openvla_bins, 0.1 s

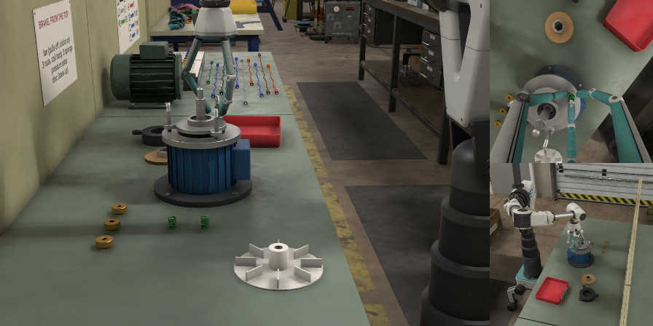R -56 -112 1284, 1 95 32, 100 -2 2, 23, tips 0 -19 199, 15 9 199, -15 9 199. Base. Camera 466, -1 -95 -32

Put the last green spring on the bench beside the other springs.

127 128 128 128 128 128 25 128 130 128 126 127 128 130 127 128 128 128 128
